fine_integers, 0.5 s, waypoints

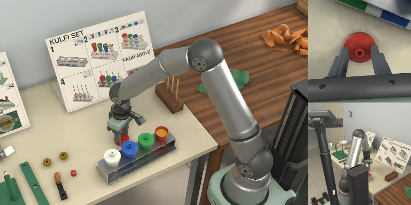R 304 -402 27, 0 0 -100, 87 50 0, 36. Base. Camera 759 550 1299, -37 -59 -72, -87 49 4
30377,-40169,2684,-15701,-27185,46,3619,0,0,0

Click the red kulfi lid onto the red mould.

30382,-40137,2452,-15701,-27187,49,19,-24,2,0
